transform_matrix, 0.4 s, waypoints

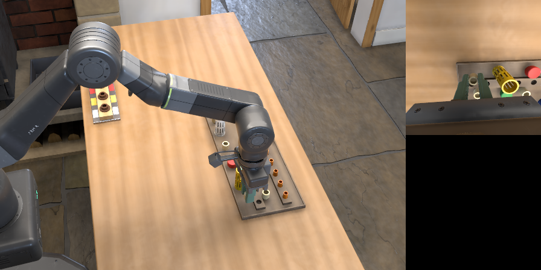R 691 -179 51, 0 0 -100, 0 100 0, 18. Base. Camera 359 -895 1040, 20 68 -71, 96 -28 0
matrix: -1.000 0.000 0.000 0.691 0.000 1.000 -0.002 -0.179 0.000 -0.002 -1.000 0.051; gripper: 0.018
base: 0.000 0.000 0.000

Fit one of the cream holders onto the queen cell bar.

matrix: -1.000 0.000 -0.002 0.665 0.000 1.000 -0.001 -0.141 0.002 -0.001 -1.000 0.102; gripper: 0.000
